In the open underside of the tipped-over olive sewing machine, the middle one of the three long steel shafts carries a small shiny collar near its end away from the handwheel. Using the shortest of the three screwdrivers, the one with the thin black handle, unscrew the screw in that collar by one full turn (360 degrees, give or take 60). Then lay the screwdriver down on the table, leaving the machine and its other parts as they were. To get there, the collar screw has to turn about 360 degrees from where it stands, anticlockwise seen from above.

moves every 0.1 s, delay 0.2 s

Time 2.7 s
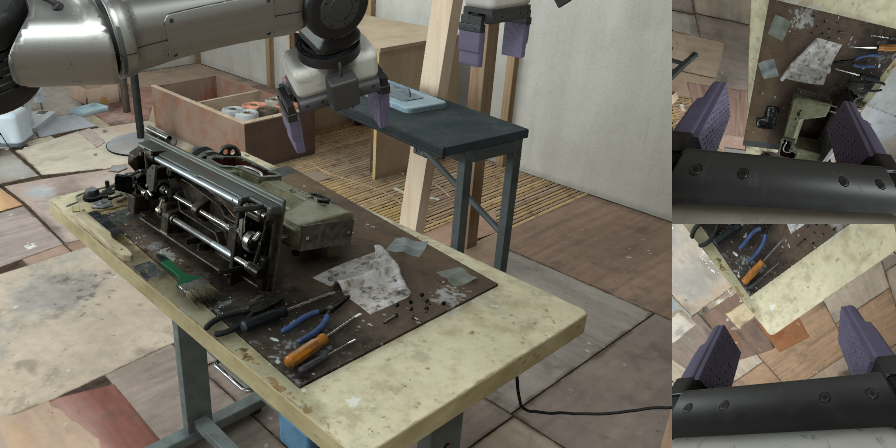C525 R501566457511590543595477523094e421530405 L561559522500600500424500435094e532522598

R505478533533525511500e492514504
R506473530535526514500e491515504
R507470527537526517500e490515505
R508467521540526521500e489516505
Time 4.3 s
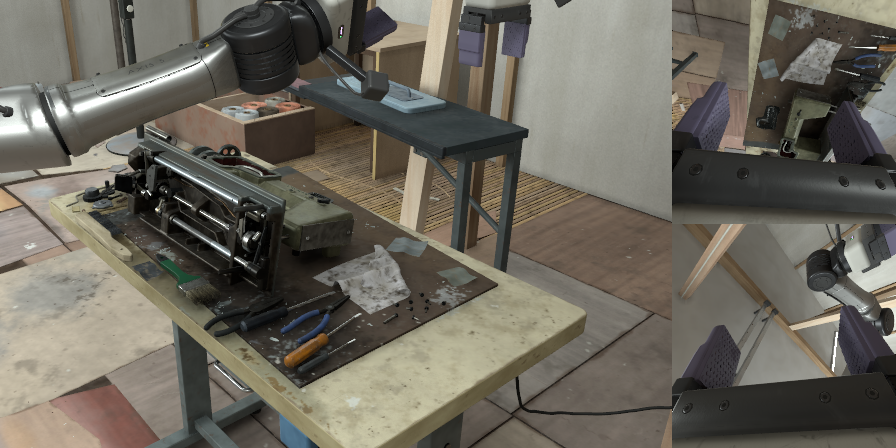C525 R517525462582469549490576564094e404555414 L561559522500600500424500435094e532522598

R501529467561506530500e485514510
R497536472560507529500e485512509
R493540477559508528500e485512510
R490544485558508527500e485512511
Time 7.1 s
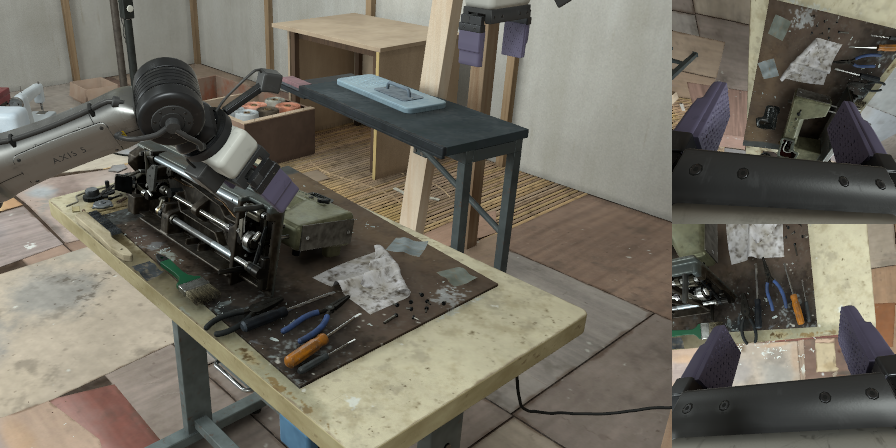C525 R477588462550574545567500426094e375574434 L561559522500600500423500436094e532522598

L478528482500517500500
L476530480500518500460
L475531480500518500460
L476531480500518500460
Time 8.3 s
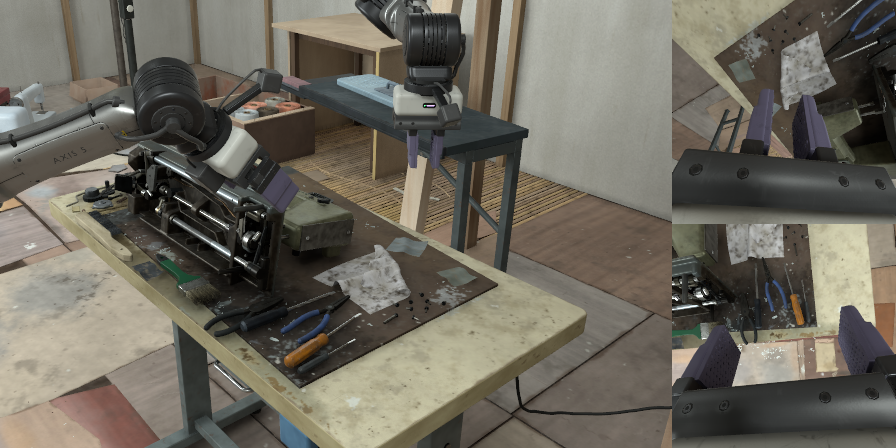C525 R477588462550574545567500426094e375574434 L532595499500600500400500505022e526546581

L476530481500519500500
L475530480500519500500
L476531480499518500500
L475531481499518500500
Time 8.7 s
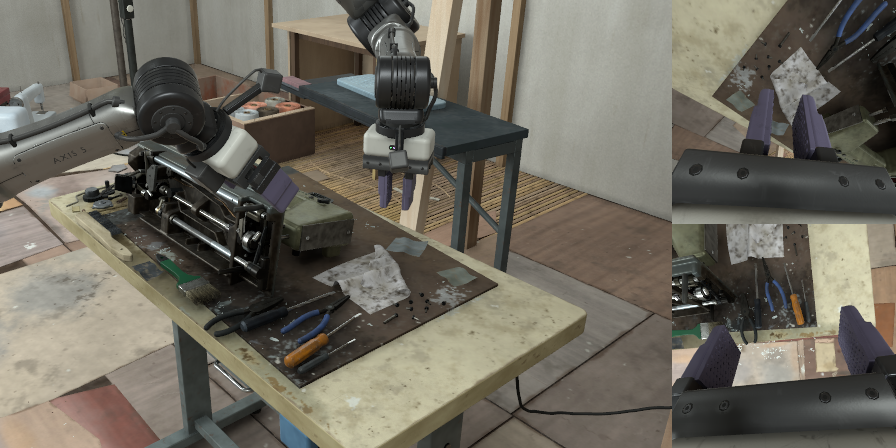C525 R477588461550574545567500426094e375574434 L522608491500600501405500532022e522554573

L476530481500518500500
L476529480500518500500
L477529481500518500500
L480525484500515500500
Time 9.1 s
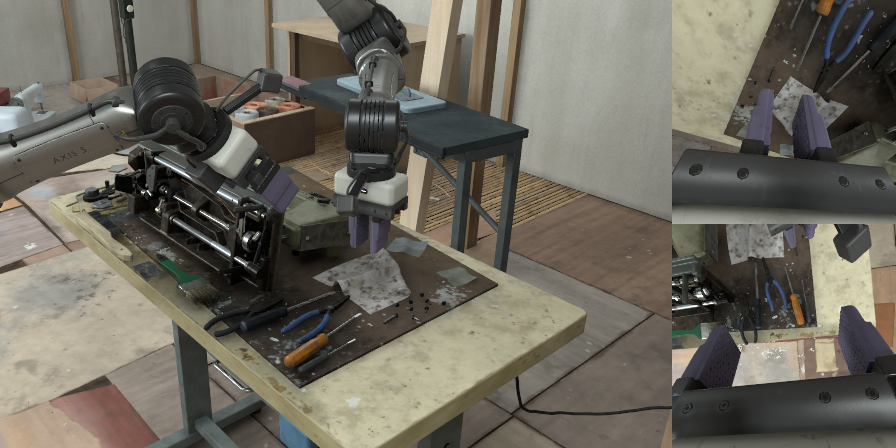C525 R477588462550574545567500426094e375574434 L512621483500600500417500556022e518561564

L485518488500511500500
R500500500 L492510494500506500500
L498503498
L500500500
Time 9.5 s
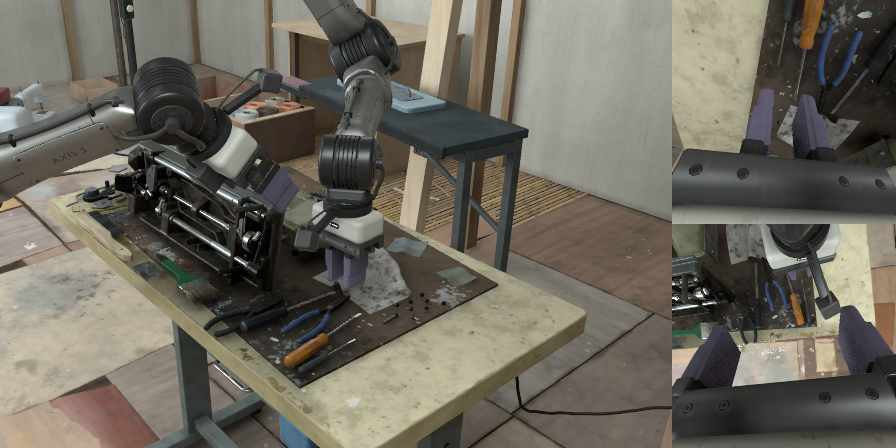C525 R477588461550574545567500426094e375574434 L504631476500600500430500571022e514565556

hold
L500502500499500500492
L500512498
L499524497500500500500
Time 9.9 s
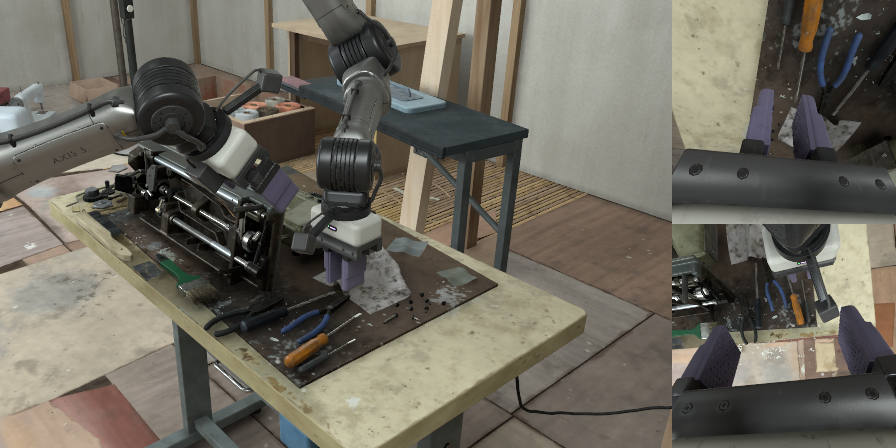C525 R477588461550574545567500426094e375574434 L504631476500600500430500572022e513565555

L497537494
L498546493
L499547495
L499541497
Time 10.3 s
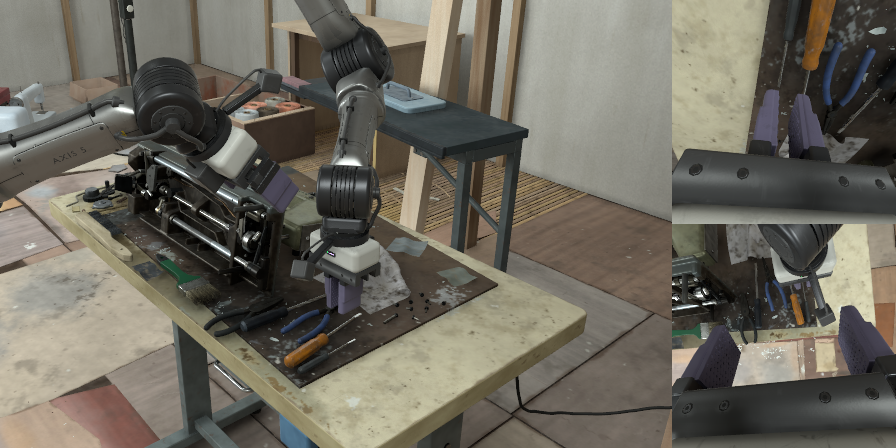C525 R477588461550574545567500426094e375574434 L503643474500600500430500572014e510568552

L500528499
L500515500
L501506500
hold
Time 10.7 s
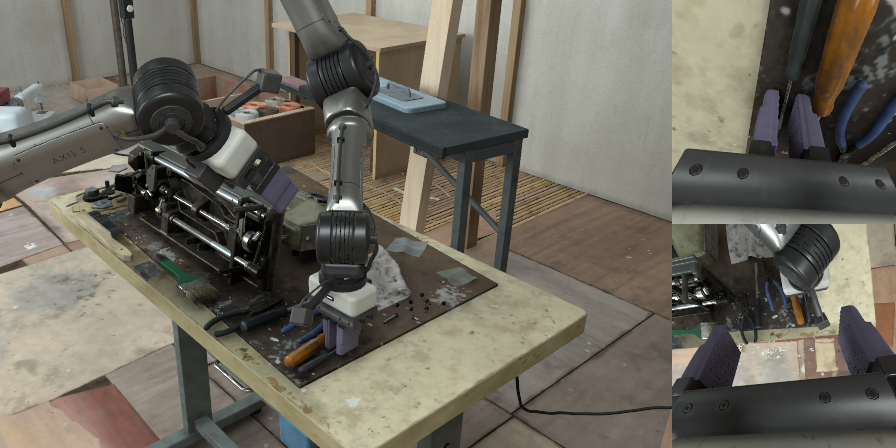C525 R476588461550574545567500426094e375574434 L503658473500600500430500572014e504571545

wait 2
R500500500500500500460 L500500501500500500486
R500500500500500500460 L500500500
R500500500500500500460 L500500500
hold
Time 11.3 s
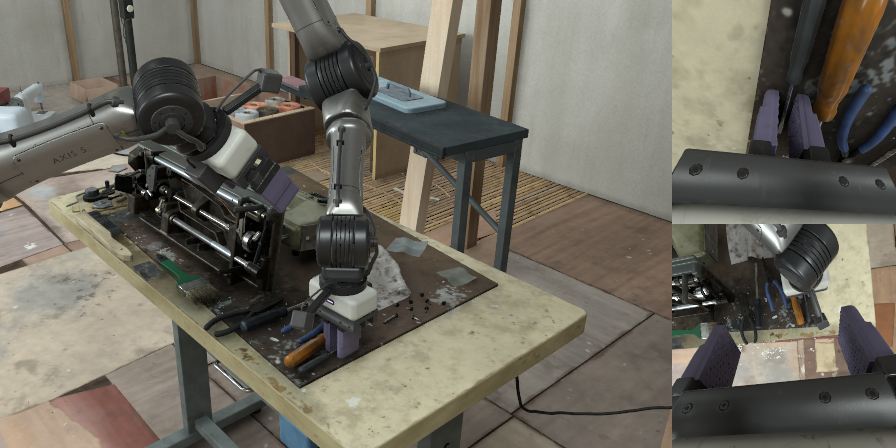C525 R477588461550574545567500426094e375574434 L503659473500600500430500572014e503572544

R500500500500500500460
R500500500500500500460
R500500500500500500460
R500500500500500500460
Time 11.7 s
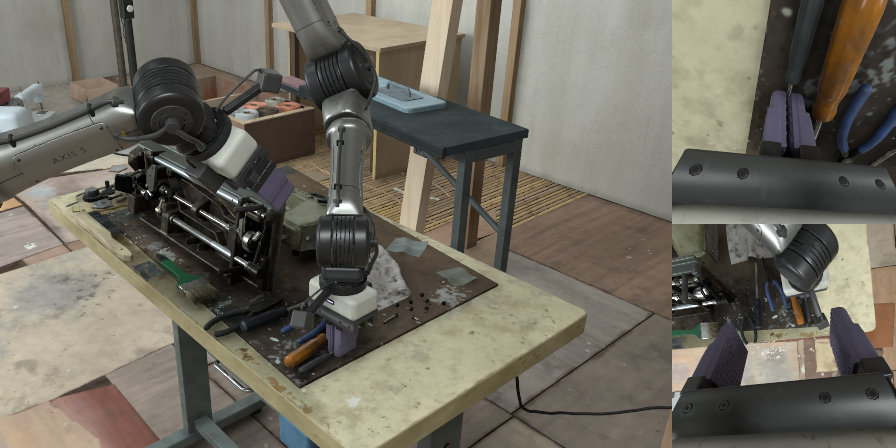C525 R477588461550574545567500426075e375574434 L503659473500600500430500572003e503572544

R500500500500500500468
hold
hold
hold
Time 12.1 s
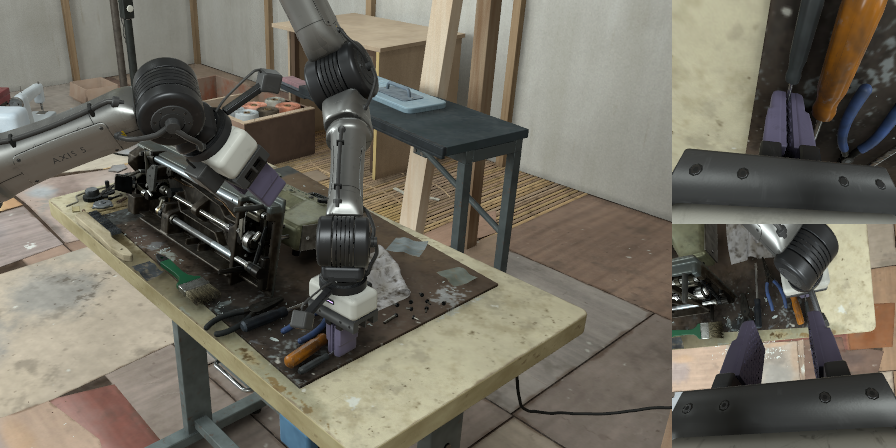C525 R477588461550574545567500426039e375574434 L503659473500600500430500572003e503572544

L500499500
R501501500 L500494500
R503503501 L500486500
R505504502500501500500 L500470500499500501500
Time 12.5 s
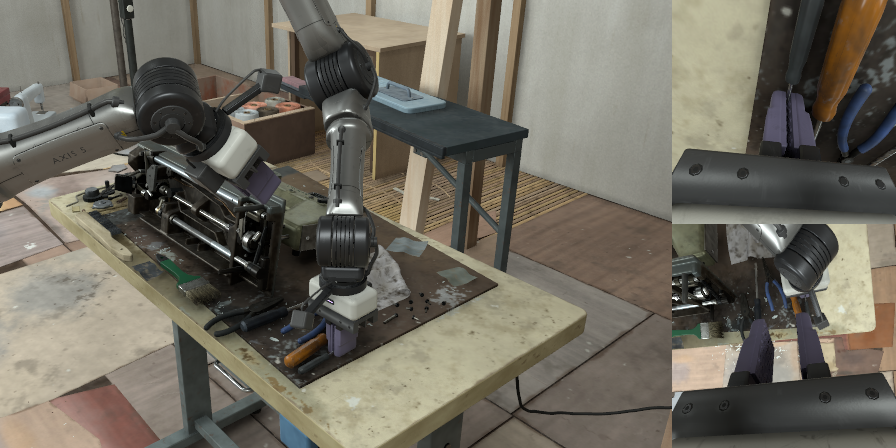C525 R477588461550574545567500426025e375574434 L503659473500600500430500572003e503572544

R506505502 L499456501497500504500
R506506503500501499500 L498455502493501508500
R506507503 L496462503489501512500
R505507503 L494471504487501515500
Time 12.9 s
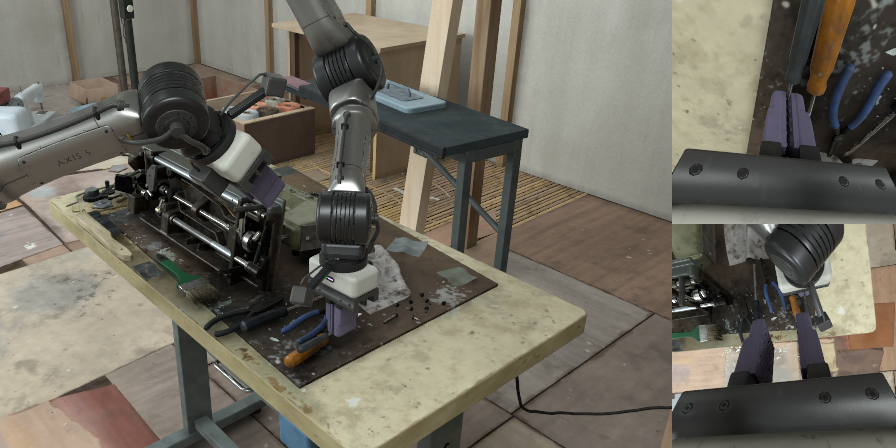C525 R478589462550574545566500425025e376575435 L503647473498600498430500572003e508569550

R505506503 L494476504487501515500
R505506503 L494478503487501515500
R504507504 L494479503486501515500
R504506504 L495480504486501515500
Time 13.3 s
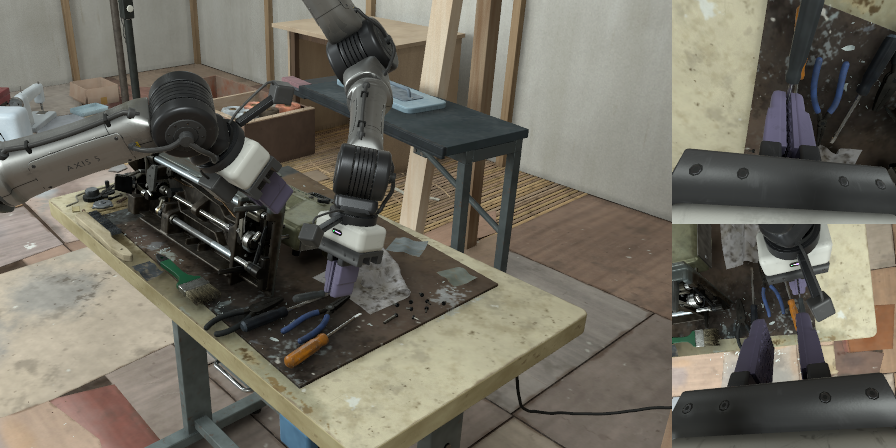C525 R481592463551574544566500425025e378575437 L501634475480596481431500573003e513565561

R504506504 L495480504486501515500
R504506504 L495480504487501515500
R504507504 L495480503487501514500e498496517
R504505503 L496483503489501512500
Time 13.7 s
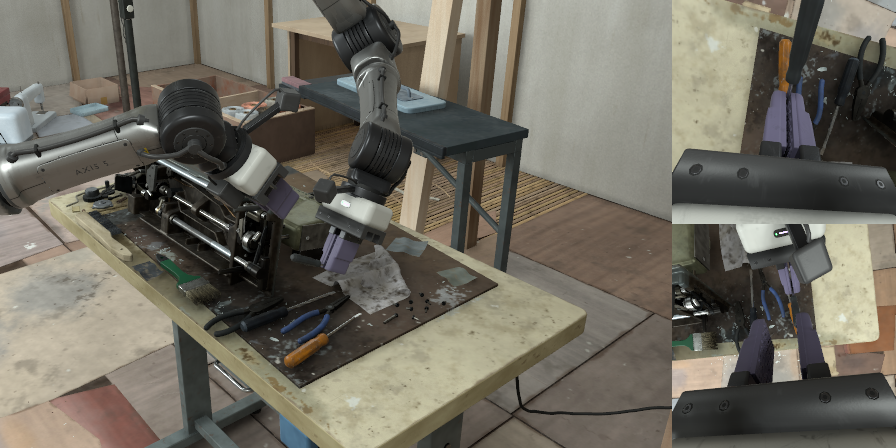C525 R482595465551574544566500425025e379576438 L499625476460584464432500574003e515561571

R503504502 L497487502491501509500
L499492501495501505500
hold
L499500500500500501500
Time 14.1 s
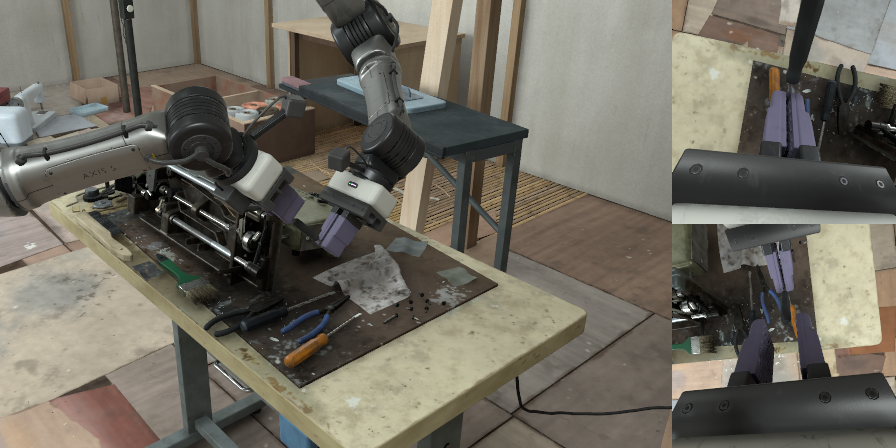C525 R484597466551574544566500425025e380576440 L497618477446569452434500575003e514559577

hold
hold
R505507504500500500497
R510514509
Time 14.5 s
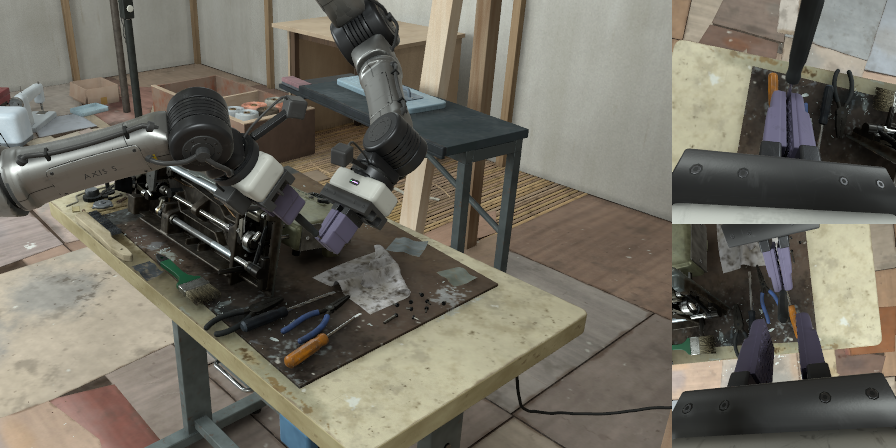C525 R484597466551574544566500425025e380576440 L497617477445567451434500575003e514559577

R516522515
R519526516
R518525515
R514520512e513500508
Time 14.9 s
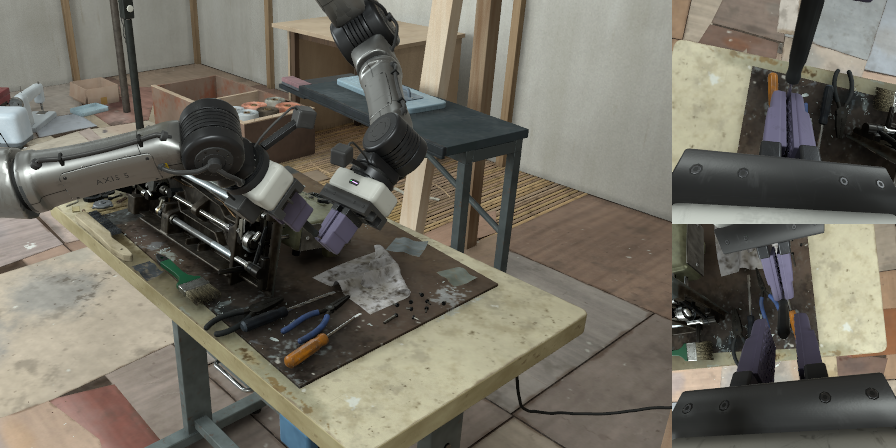C525 R488602470551574545566500425022e383577443 L497617477445567451434500575003e514559577

R509513508
R505507503
R502503502
hold
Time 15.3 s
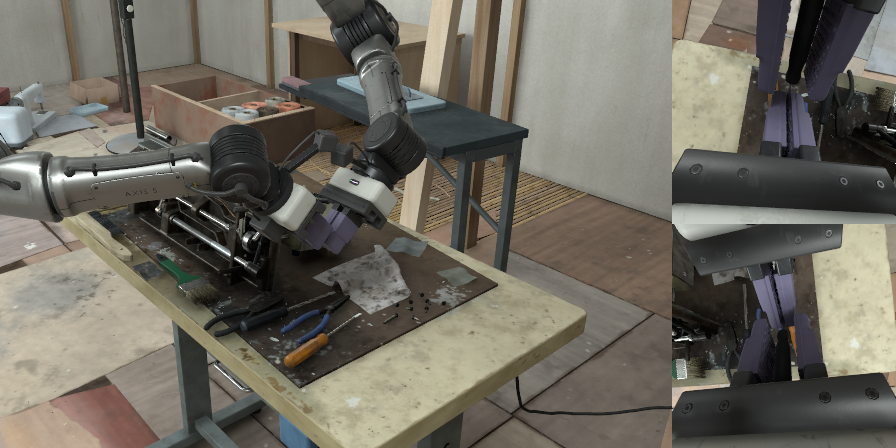C525 R494611475551574544566500425022e389577447 L497617477445567451434500575003e514559577

hold
hold
R500500500500500500479
hold
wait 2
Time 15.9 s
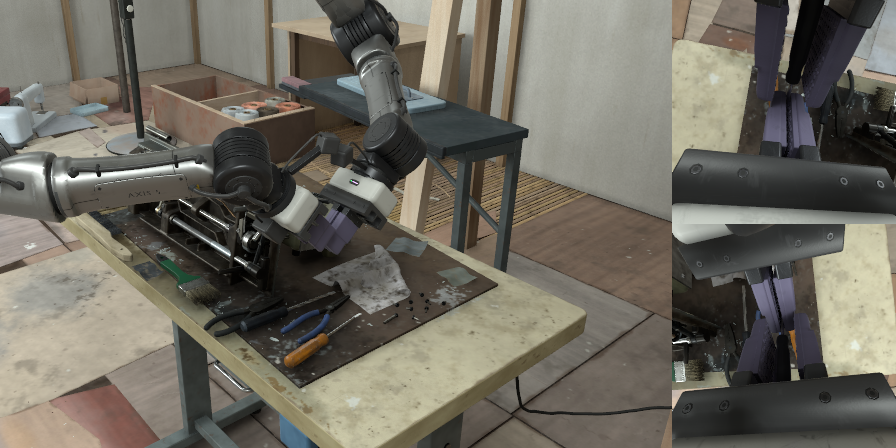C525 R495612475551574544566500425022e390577448 L497617478445568451434500575003e514559577

hold
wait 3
L500500500500500500525
hold
hold
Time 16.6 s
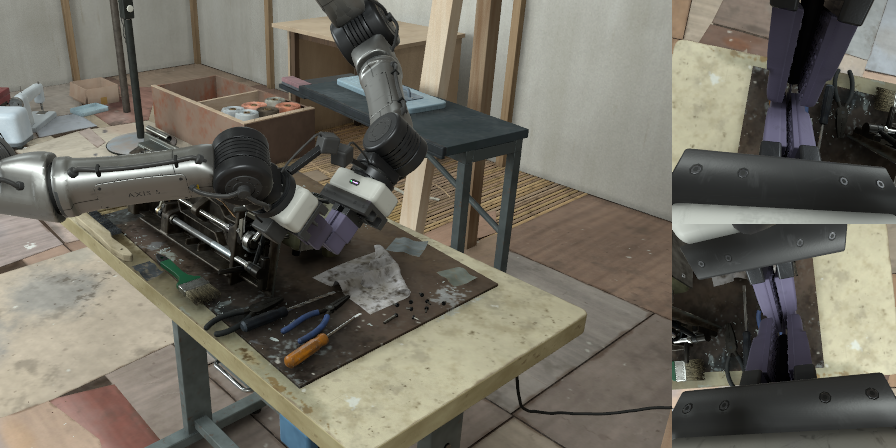C525 R494612475551574545566500425011e390577448 L497617477445567451434500575003e514559577

hold
hold
hold
hold
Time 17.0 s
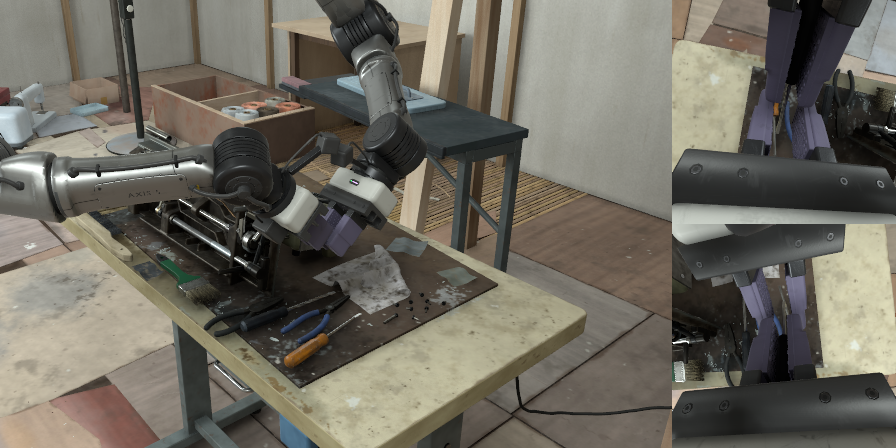C525 R495612475551574544566499425011e390577448 L497617477445567451434500575025e514559577

hold
R498501499
R495503496
R485507492
R471510490 L499500500
R459509496499499499500
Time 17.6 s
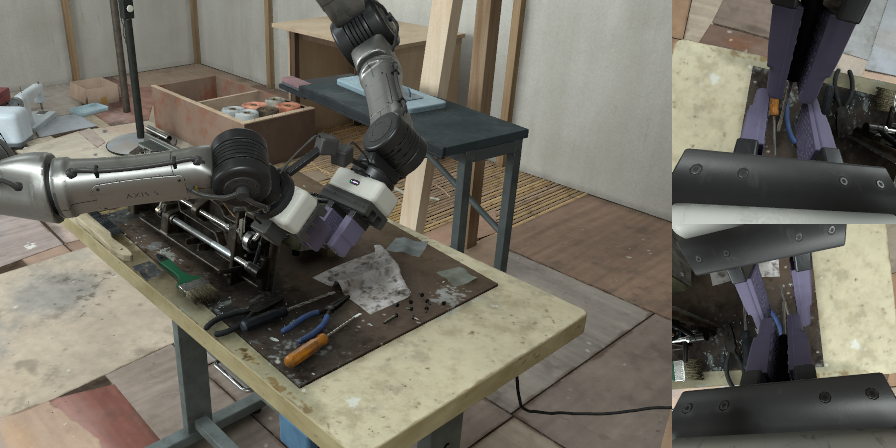C525 R494612475551574544566499425011e389577447 L497617477445568451434500575028e514559577

R453504509499498499500
R453498520499497499500e454502503
R454496525498497499500e456500505
R454495526498497498500e456499508
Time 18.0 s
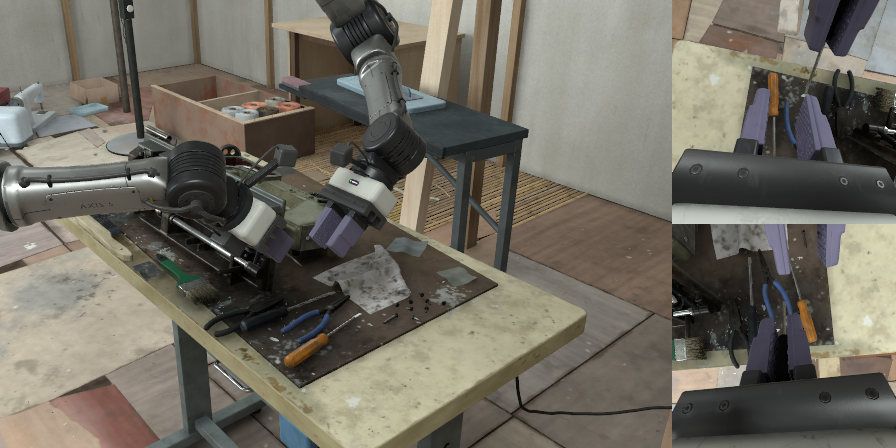C525 R478615474551574544567498426011e373579446 L497617477445567451434500575028e514559577

R455495527499497498500e457497511
R456496530499497499500e460496513
R458497532499498499500e462495516
R463498536499498499500e466495521
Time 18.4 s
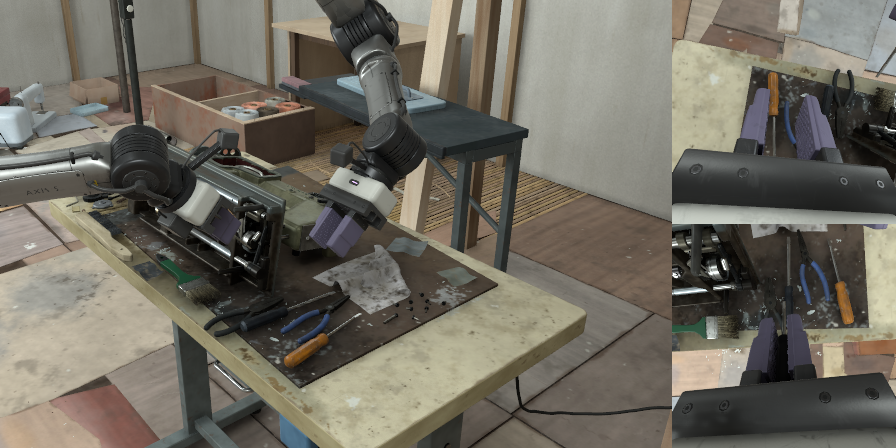C525 R459613484551574544570494429011e355579450 L497617477445567451434500575028e514559577

R470500542499498499500e473496526
R481504547499499499500e484499532
R492507550
R501510546
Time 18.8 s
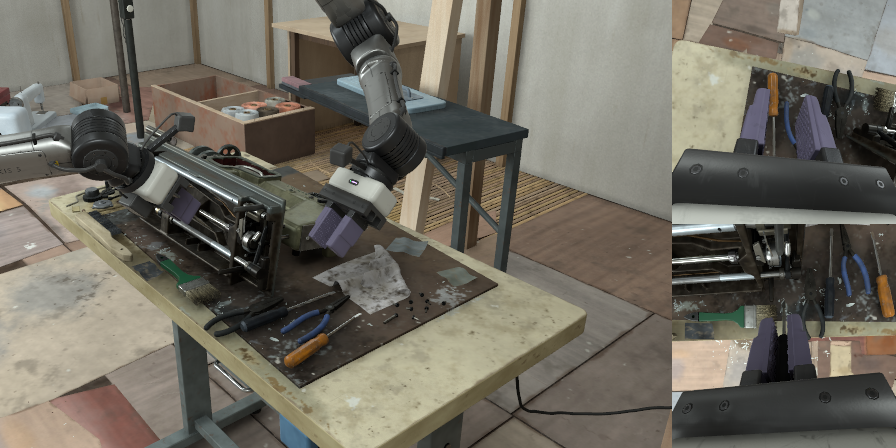C525 R443612499551574545572492431011e341577458 L497617477445567451434500575028e514559577

R506514536
R507514522
R506510511
R504506504
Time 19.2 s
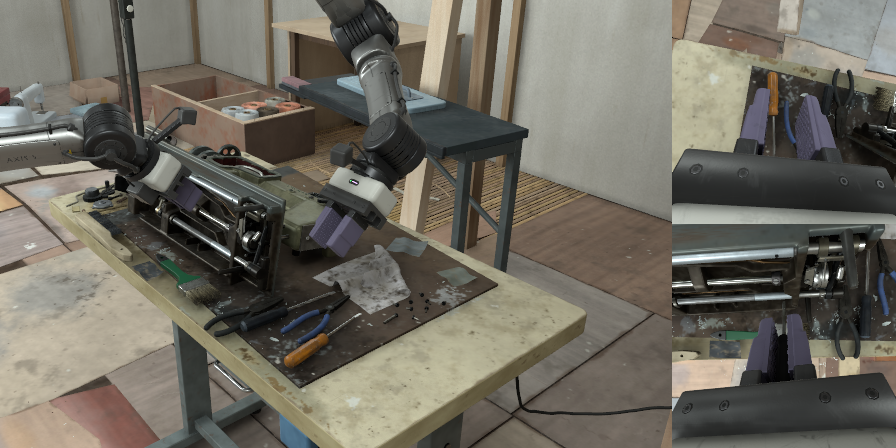C525 R442617518551574544572491431011e341578473 L497617478445568451434500575028e514559577

hold
hold
hold
R501502501
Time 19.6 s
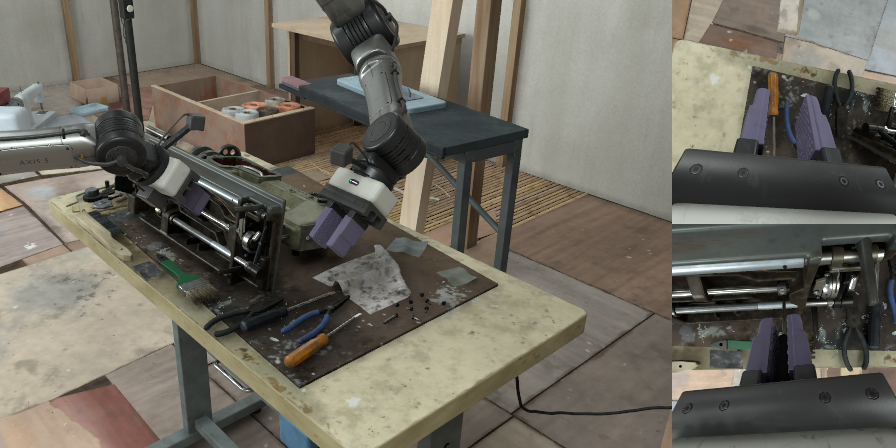C525 R444620521551574544572491431011e343578476 L497617477445567451434500575028e514559577

R502503502
R503505503
R504506504
R504506505
R505506505
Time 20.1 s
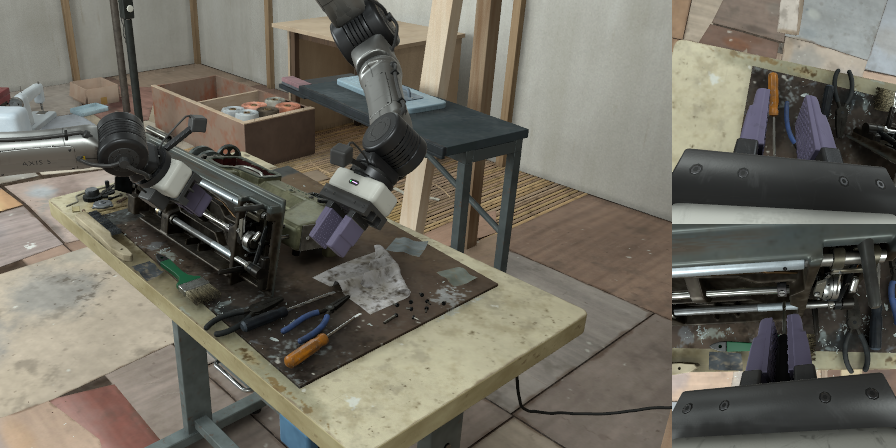C525 R445621522551574544572491431011e344578476 L497617477445567451434500575028e514559577

R504505504e506502499
R503504503e505502498
Re502501499
hold
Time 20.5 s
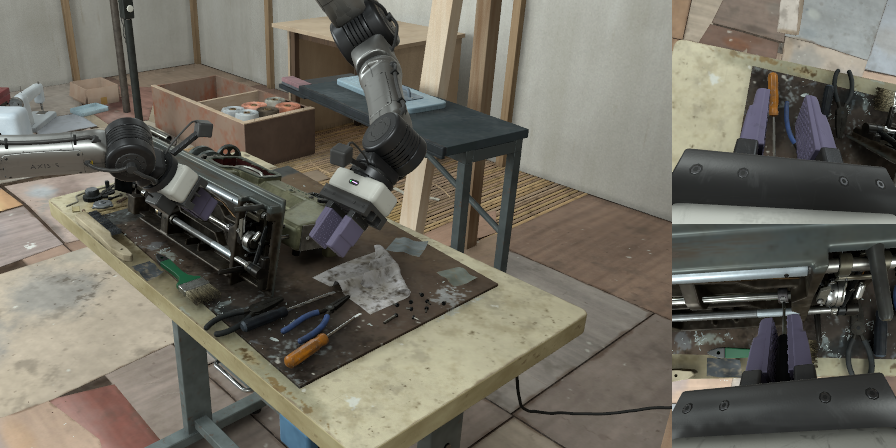C525 R447624524551574544572491431011e346579478 L497617478445568451434500575028e514559577

hold
R499500501
R498499500
R498499500
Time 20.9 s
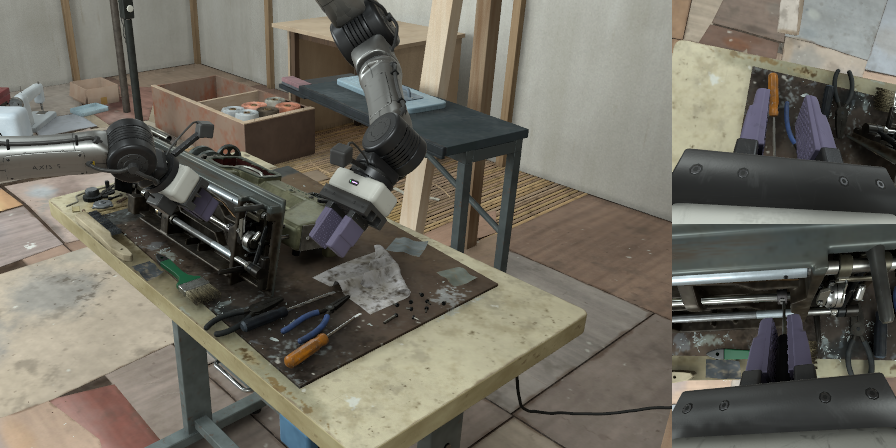C525 R447624524551574544572491431011e346579477 L497617477445567451434500575028e514559577

R500500500
R501501501
hold
R500501501
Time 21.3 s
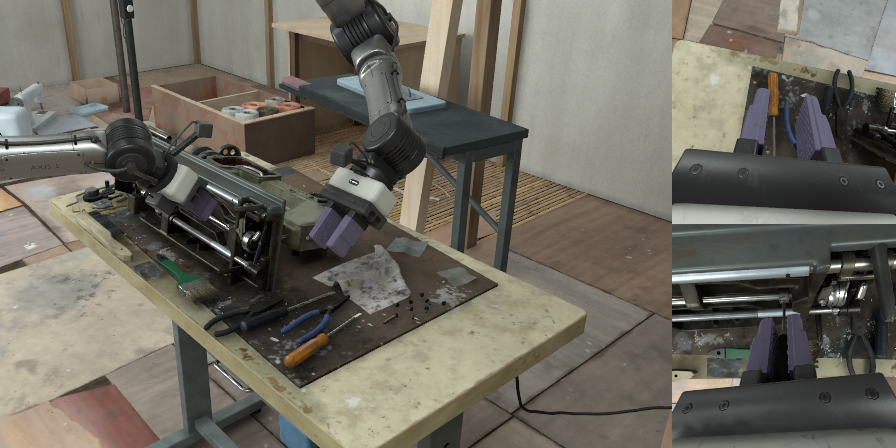C525 R446624524551574544572492431011e346579477 L497617477445567451434500575028e514559577

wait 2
R500499500
R499498499
hold
R501500500
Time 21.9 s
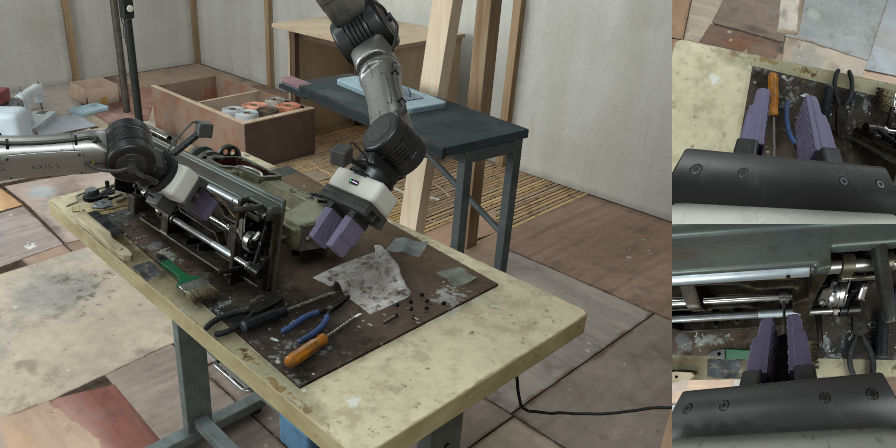C525 R446624524551574544572492431011e346579478 L497617477445568451434500575028e514559577

R502501501
R502501502
R500501501
hold
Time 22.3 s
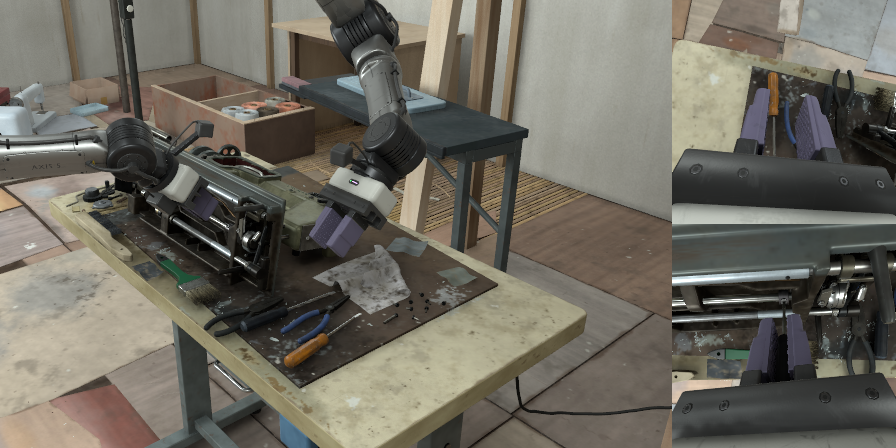C525 R447624524551574544572492431011e346579478 L497617477445567451434500575028e514559577

hold
R499500500
R498499499
R499499499
R501500500
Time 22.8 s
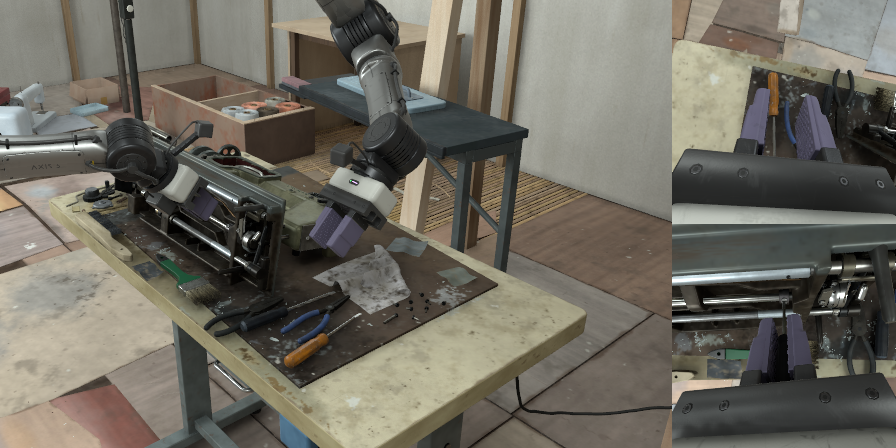C525 R446624524551574544572492431011e346579478 L497617477445567451434500575028e514559577

R502501501
R501501501
R500501500
hold
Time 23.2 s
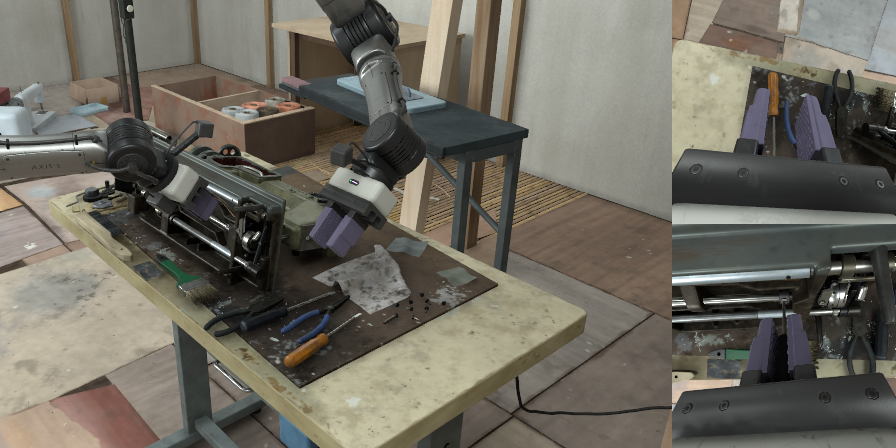C525 R447624524551574544572492431011e346579478 L497617477445567451434500575028e514559577

hold
R502503502
R504504504499499500500
R504505505497496498500
R504505505495493496500
R504505505493489494500
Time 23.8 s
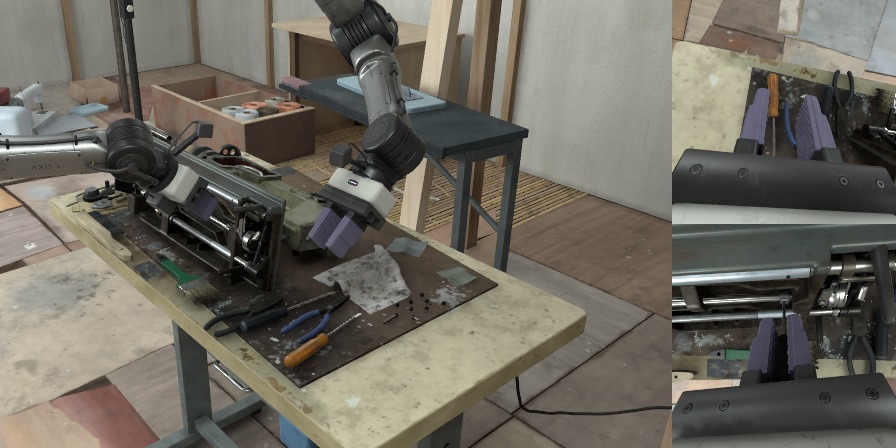C525 R447624524551574544572491432011e346579478 L496617477445567451434500575028e514559577

R504505505491487493500
R504505505490485492500
R504505505490485491500
R504505505490485491500e513502481
